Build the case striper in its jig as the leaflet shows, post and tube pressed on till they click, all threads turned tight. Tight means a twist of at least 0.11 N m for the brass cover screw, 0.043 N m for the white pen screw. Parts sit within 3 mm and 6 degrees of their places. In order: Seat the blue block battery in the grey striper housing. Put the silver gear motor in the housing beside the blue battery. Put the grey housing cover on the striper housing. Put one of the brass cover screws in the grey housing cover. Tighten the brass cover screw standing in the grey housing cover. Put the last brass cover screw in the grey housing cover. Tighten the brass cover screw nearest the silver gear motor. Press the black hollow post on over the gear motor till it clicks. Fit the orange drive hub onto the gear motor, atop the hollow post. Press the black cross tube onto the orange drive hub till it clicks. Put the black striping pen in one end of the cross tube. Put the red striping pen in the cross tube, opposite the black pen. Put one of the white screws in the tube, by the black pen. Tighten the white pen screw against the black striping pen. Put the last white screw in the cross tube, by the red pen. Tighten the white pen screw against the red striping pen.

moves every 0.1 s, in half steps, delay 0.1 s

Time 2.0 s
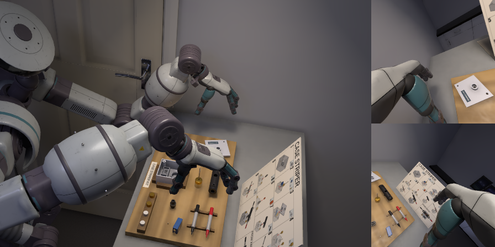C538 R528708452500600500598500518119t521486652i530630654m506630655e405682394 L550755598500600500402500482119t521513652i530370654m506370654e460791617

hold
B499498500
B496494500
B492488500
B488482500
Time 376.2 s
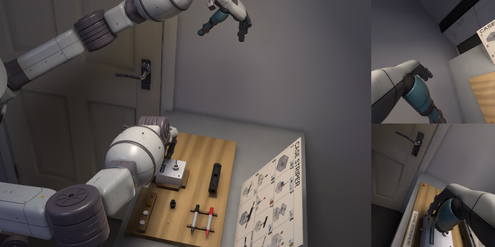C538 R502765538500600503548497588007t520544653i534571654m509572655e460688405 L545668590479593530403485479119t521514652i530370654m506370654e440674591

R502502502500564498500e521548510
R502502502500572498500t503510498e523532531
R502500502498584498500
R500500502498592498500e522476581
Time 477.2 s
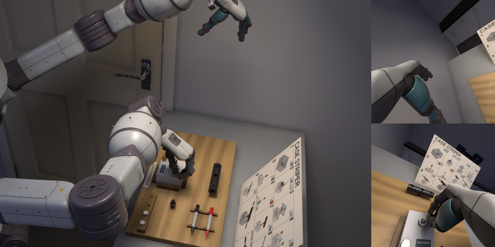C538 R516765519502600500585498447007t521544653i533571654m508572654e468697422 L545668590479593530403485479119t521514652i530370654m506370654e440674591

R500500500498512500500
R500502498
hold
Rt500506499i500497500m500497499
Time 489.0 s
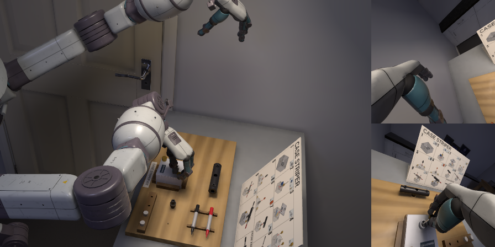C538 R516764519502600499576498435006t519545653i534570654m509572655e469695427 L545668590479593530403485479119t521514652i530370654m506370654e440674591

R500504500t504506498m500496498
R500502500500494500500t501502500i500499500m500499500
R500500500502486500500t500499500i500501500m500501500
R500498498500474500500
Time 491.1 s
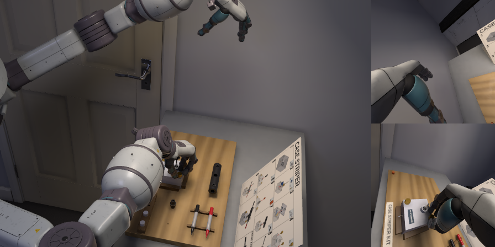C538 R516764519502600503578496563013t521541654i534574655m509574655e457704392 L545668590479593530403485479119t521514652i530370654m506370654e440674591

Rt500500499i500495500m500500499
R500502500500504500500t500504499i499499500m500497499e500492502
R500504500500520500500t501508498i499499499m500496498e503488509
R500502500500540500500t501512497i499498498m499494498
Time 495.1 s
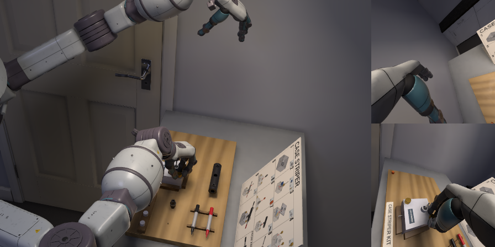C538 R516765519502600503578496562010t521542654i534572655m509572655e457704392 L545668590479593530403485479119t521514652i530370654m506370654e440674591

R498504500498540500500t502515495i499495497m499493496
R498504502498566500500t503523492i497491496m499489495
R500502502498586500500t504524492i497490496m499488495
R502502502500596500500
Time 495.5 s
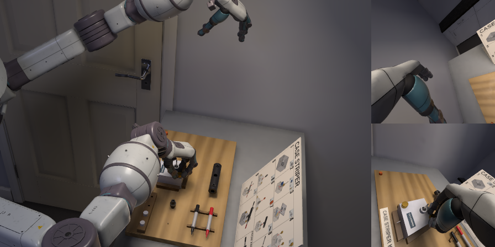C538 R516765519503600503591497540006t518544653i534570654m509571654e459703395 L545668590479593530403485479119t521514652i530370654m506370654e440674591

R502502502500598500500t509523492e537476598
R502502502498600500500t513522493
R500502502498598500500t517521494i498493498m499487495e535486612
R500502502498582502500
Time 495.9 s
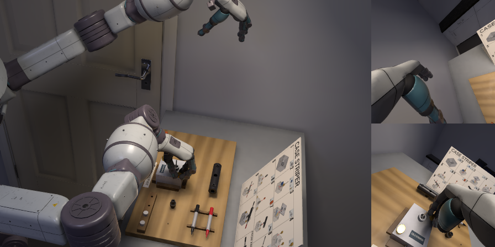C538 R516765519503600501597497475000t508548650i533566653m509572654e466699413 L545668590479593530403485479119t521514652i530370654m506370654e440674591

R500502500498560502500t521518495m499487495e514484568
R498502500498534502500
Rt524517495m499486494
R498504498m499482492
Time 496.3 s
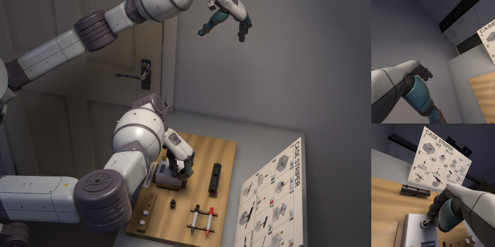C538 R516765520502600499577497437000t506551649i533564653m509573655e469697427 L545668590479593530403485479119t521514652i530370654m506370654e440674591

hold
Rt515513497m499486494
R500502500500496500500t506504499i499498499m499495498
R498500500500488500500t499500500i500499500m499500500
R498498498500474500500i500501500m500501500e491490472
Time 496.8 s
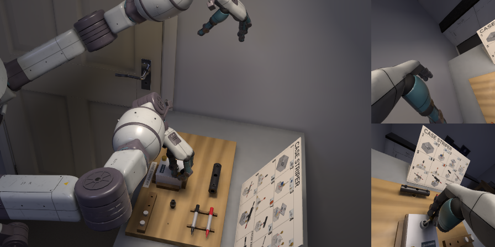C538 R516765520502600498577497437000t507551650i534565653m509574656e469697427 L545668590479593530403485479119t521514652i530370654m506370654e440674591

R499494496500458500500t501499500m500501500
R499494496500436500500i499501500m500501500
R499498494502418500500t501497500i499502500m500503500e472508408
R499500494502408500500t505493501i500507499m500504499
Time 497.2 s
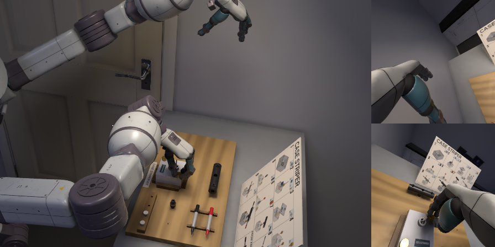C538 R516764520503600498592497461002t507549649i534568654m509575656e467696419 L545668590479593530403485479119t521514652i530370654m506370654e440674591

R499498496502404500500t509492503i500509500m500502499e464522398
R500500498502404500500t510494503i500508500m500500499
R500498498502408500500t508496502i500504501e468530421
R500500498504424501500t505498501i500500501m500499500
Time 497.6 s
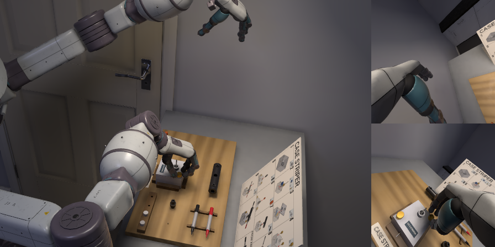C538 R516764519503600500597497525016t516541652i534577654m509578655e461700400 L545668590479593530403485479119t521514652i530370654m506370654e440674591

R502496498504442499500m500499500
R502498498504468501500
R502498500502488500500
Rt501500500
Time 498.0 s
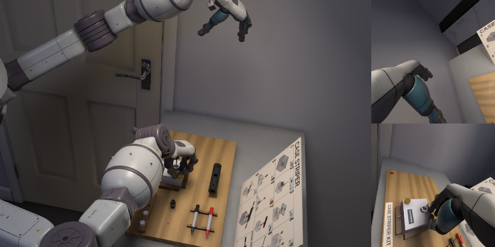C538 R516764518502600502579497562018t520539653i534577655m509577655e457704392 L545668590479593530403485479119t521514652i530370654m506370654e440674591

hold
R500500500
hold
R498502500t500503500i500496500m500496500
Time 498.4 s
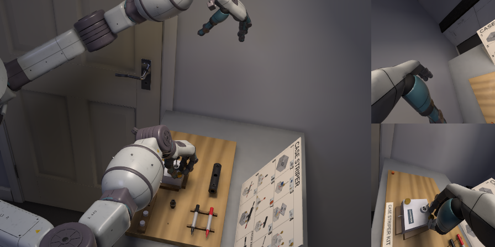C538 R516764519502600503578496562017t521539653i534577655m509577655e457704392 L545668590479593530403485479119t521514652i530370654m506370654e440674591

R498506502t500504500i500494500m500495500
R498508502t500504500i500494500m500494500
Rt500504500i500494500m500494500e500494502
Rt500499500i500494500m500500499
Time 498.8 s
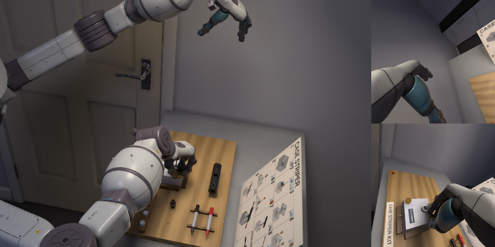C538 R516765519502600503578496562009t521542653i534572655m509573655e457705392 L545668590479593530403485479119t521514652i530370654m506370654e440674591

Rt501508497i499496498m500496497
R500504500500510500500t502517494i498493496m499492495
R500504500500528500500t502518494m499491496
R500502500500552500500t502515495
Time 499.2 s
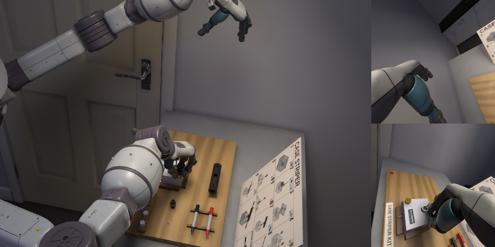C538 R516765519503600503581496559007t521544653i534569654m509572654e457704392 L545668590479593530403485479119t521514652i530370654m506370654e440674591

R500502500500574500500t503517494i498493497m500491496e521474551
R502502502500588500500t506521493i498491497m500489496
R502502502498596500500t510522493m500488495e535468590
R502502500498598500500t514522493m499487495
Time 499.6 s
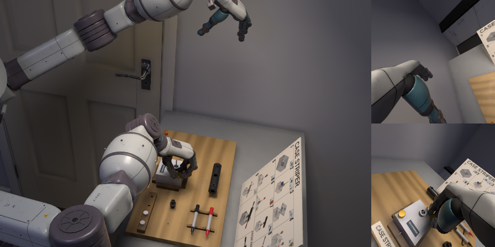C538 R515765519503600502599497510004t511545651i533566653m509573654e461700401 L545668590479593530403485479119t521514652i530370654m506370654e440674591

R500502500498600500500t519522493e535480610
R498502502500592500500t520520494i498494498m498485494
R500502502498572502500e521490585
R500504498498548502500t521519494e510482559
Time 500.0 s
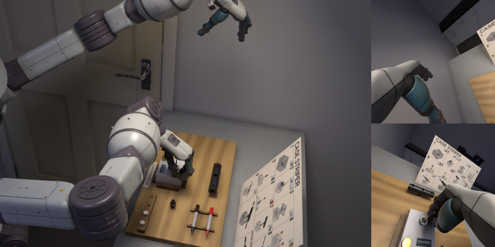C538 R515765520503600500585497448000t511549650i533564653m509574655e468697420 L545668590479593530403485479119t521514652i530370654m506370654e440674591

R500504498498524502500
Rt522519494m499482492
hold
R499506496500502500500t522518494m499480490
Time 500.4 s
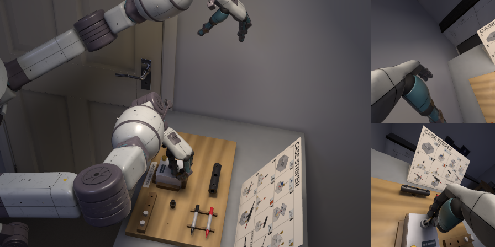C538 R515765520502600498577497436000t511550650i533563653m508575656e469694428 L545668590479593530403485479119t521514652i530370654m506370654e440674591

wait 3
R500502498t513510498i499497499m500489495
R500500500500500500500t501501500i500499500m500499500
Rt500499500i500501500m500501500
hold
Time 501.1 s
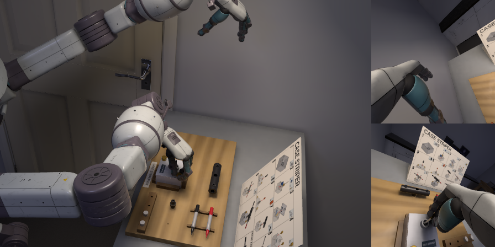C538 R515765520503600498577496436000t510549650i534563653m509576656e469694428 L545668590479593530403485479119t521514652i530370654m506370654e440674591

Rt502499500i500502500
R500498500t502499500i500502500m500500499
R500484500502498502500t502495500i500506500m500504499
R500468498504498503500t507492502i500513501
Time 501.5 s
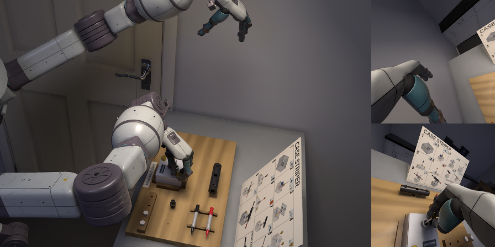C538 R515765520503600498576496436003t509548650i534564653m508578656e469694428 L545668590479593530403485479119t521514652i530370654m506370654e440674591

R500452498505500505500t509492503i500515502m500501499e491476492
R498450498505500505500t508496502i500508501m500498499
R500466500i500502501
R500488500t502500501m501498500
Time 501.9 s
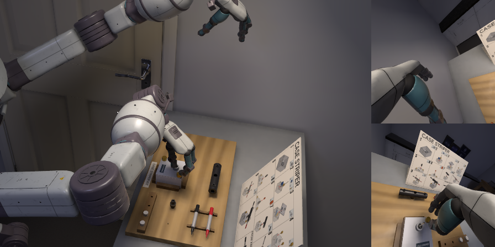C538 R515757519500600500577500436019t518539653i534578654m508580655e468690426 L545668590479593530403485479119t521514652i530370654m506370654e440674591

Ri500499500
Rt501500500i500499500
hold
Rt501494501i500508502m499496497
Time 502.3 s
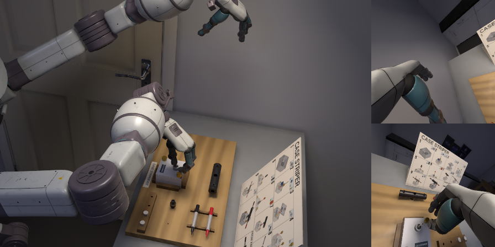C538 R515755520500600501577501436018t520539653i534577654m509578655e467690426 L545668590479593530403485479119t521514652i530370654m506370654e440674591

Rt500478503i497525504m498482482
Rt500461502i494538502m498475460
Rt501459498i491540496m499486452
Rt501469495i491526494m501497463
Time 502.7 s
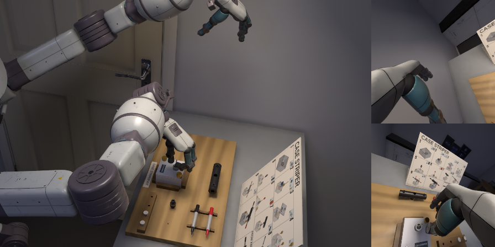C538 R515755520500600501577501436043t521517656i531603659m507558633e467690426 L545668590479593530403485479119t521514652i530370654m506370654e440674591

Rm501500481
Rm501499492
Ri499505498
Rt500499500
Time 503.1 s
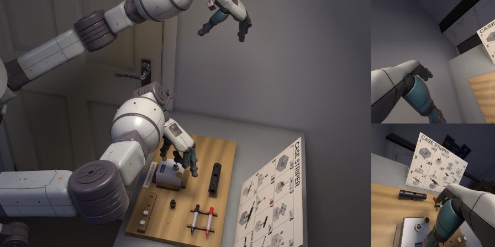C538 R515755520500600501577501436082t522487652i522625654m508554595e467690426 L545668590479593530403485479119t521514652i530370654m506370654e440674591

hold
hold
R499502492t500509502i499497501
R497504481498500500500t500512502i499494501
R496506475t500514501i500491500
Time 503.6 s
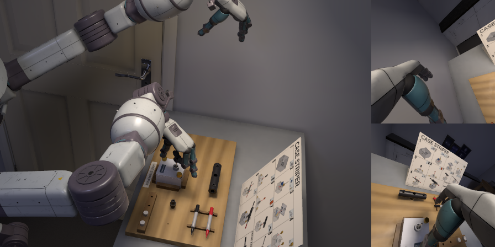C538 R515755519500600501577500436077t522491653i522623655m508554594e467690426 L545668590479593530403485479119t521514652i530370654m506370654e440674591

R495508473t500512500i500492499
R495510471498502500500t500510499i500495498
R496510469t500510500i500495499
R496512469t500510500i500493500e492498476
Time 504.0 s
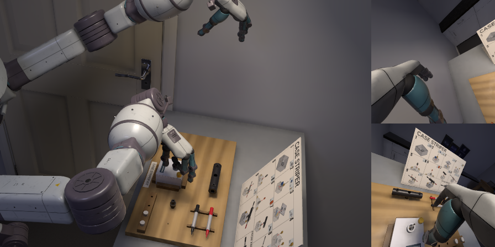C538 R514757513501600499576499436056t522507653i521612655m508554594e466691421 L545668590479593530403485479119t521514652i530370654m506370654e440674591

R496512467498500498500t500511500i500490500
R496512469498502498500t500510500i500489500
R495514471t500510500i500489500
R496516469498502500500t499509500i500490500
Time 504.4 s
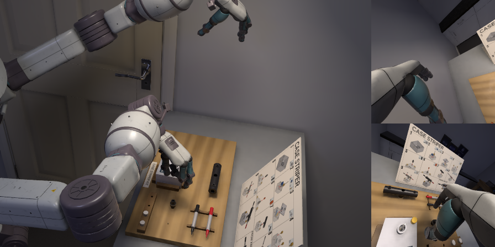C538 R513759506502600499576498435037t522519653i522599655m508554593e465691415 L545668590479593530403485479119t521514652i530370654m506370654e440674591

R496516469t500509500i501490500
R495516473498500500500t500509500i501489500
R497514473498500500500t500509500i501489500
R496514477t500500499i500498500m500500499
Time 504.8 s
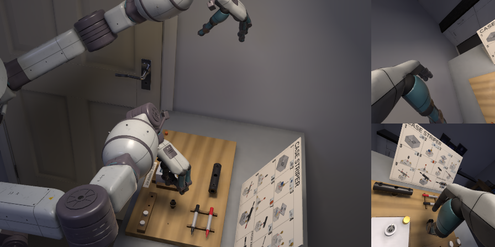C538 R512763500502600497576497435019t521531653i523586655m508554593e463693410 L545668590479593530403485479119t521514652i530370654m506370654e440674591

R498514479498502498500t501508498i501491498m500500497
R497514481t500501500i500498500m500501500
R497510483498500500500t500501501i500498501e494496489
R498506489t500498501i500503501
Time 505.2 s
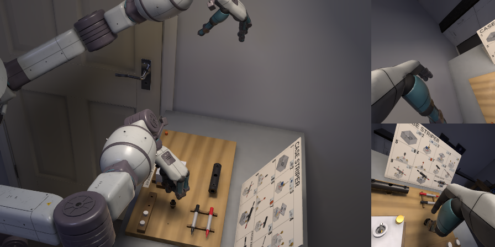C538 R512766496503600497575495434011t522535653i523580654m509554592e462695406 L545668590479593530403485479119t521514652i530370654m506370654e440674591

Rt500508498i501492498m500500498
Rt500501500i500499500m500499500
Rt500503499i500497499
Rt501509498i502491498m500500498
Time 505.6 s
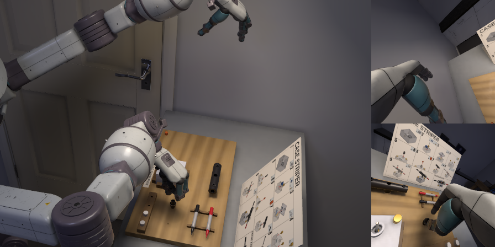C538 R512766495503600496575495435008t522538652i523578654m509554592e462694406 L545668590479593530403485479119t521514652i530370654m506370654e440674591

Rt502517495i503483494m500499496
R500506500t501513496i502488496m500500496
R500516500t499490503i498512503m500500503
R500526500m500500503
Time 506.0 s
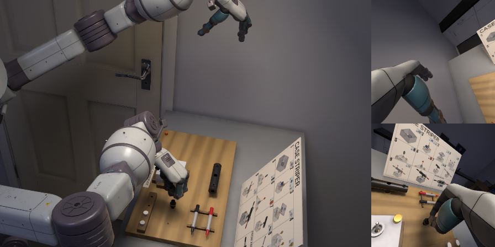C538 R512767495503600496575495434000t523549649i526566651m509554589e462695406 L545668590479593530403485479119t521514652i530370654m506370654e440674591

R500530502500500498500m500500503
R498526502m500501501
R498520500
R500512500
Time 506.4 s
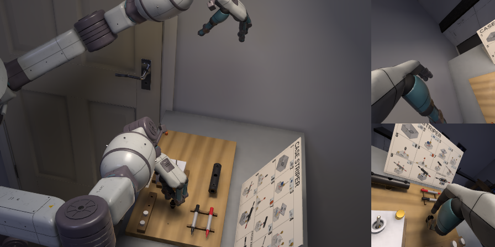C538 R511772495504600496575495434009t522537653i524580654m509554593e463698406 L545668590479593530403485479119t521514652i530370654m506370654e440674591

R500508500
R500502500
hold
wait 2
Rt500502500
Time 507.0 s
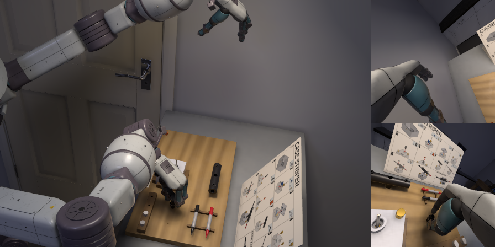C538 R511773495504600496575495434010t522537653i524580654m509555593e463699406 L545668590479593530403485479119t521514652i530370654m506370654e440674591

Rt500505500i500497500
Rt500505500
Rt500505500i500497500
Ri500497500
Ri500497500
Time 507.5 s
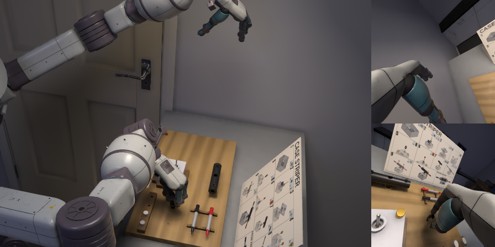C538 R511773495504600496575495434003t522542653i524577655m509555593e463699406 L545668590479593530403485479119t521514652i530370654m506370654e440674591

Ri500496500
Rt500503499i500498499
Rt500509497i501493497m500500497
Rt501514495i502488496m500499496
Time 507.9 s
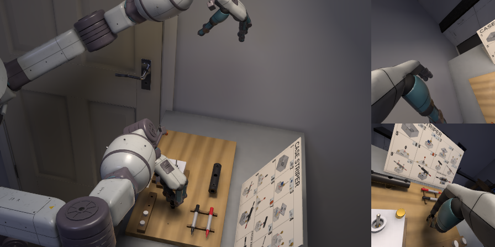C538 R511773495504600496575495434000t522544653i524574654m509555593e463699406 L545668590479593530403485479119t521514652i530370654m506370654e440674591

R500498500m500500496
R500488500m500500496
R501476504t502512496i502488496m500500496
R500466512m500500496e498478510
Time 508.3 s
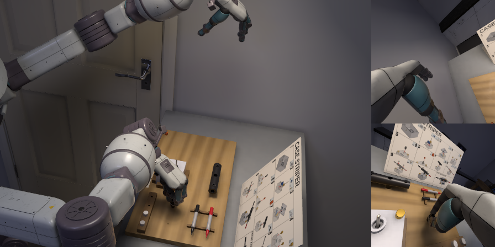C538 R511772495504600496575495434000t521546652i524573654m509555587e463698406 L545668590479593530403485479119t521514652i530370654m506370654e440674591

R500462524m500500496e502474523
R501456539e506474534
R503452551m500500496e510474547
R503448562e512472557
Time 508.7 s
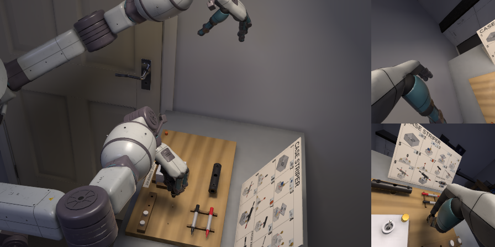C538 R512764501504600496575495434000t521546652i524573654m509555583e463694410 L545668590479593530403485479119t521514652i530370654m506370654e440674591

R502446569e513472565
R501450573m500501498e508460570
R501454573e499444575
R502458567e496448568
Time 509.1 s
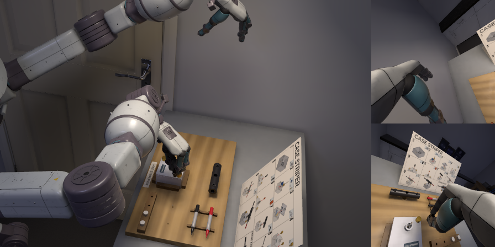C538 R512753515503600496575495434000t521546652i524573654m509555579e466688422 L545668590479593530403485479119t521514652i530370654m506370654e440674591

R501468559e499470559
R502482545
R502494533
R501500516
